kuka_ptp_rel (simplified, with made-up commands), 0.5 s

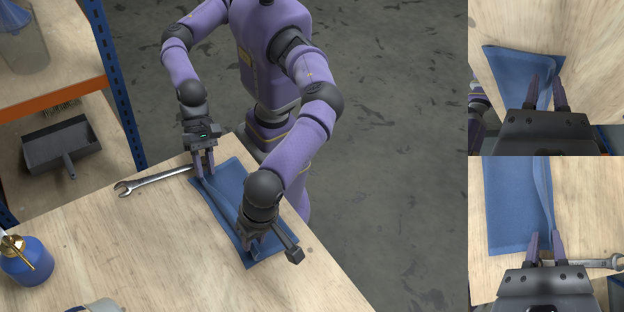R joints 96 -15 -85 65 -101 52 -14, 380 257 939, 20 64 -74, 96 1 27, 20. L joints -39 121 23 53 125 -79 -110, 381 463 942, 6 0 -100, 100 1 6, 22. Torso joints 283. Camera 597 753 1661, -32 -54 -78, -86 51 0

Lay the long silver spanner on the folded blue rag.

R: PTP_REL {A1 8.99, A2 3.25, A3 4.59, A4 7.03, A5 6.12, A6 11.89, A7 4.06}
R: GRIP(30.4)
L: PTP_REL {A1 12.09, A2 1.14, A3 -1.76, A4 9.08, A5 -1.87, A6 -3.15, A7 17.18}
L: GRIP(36.1)
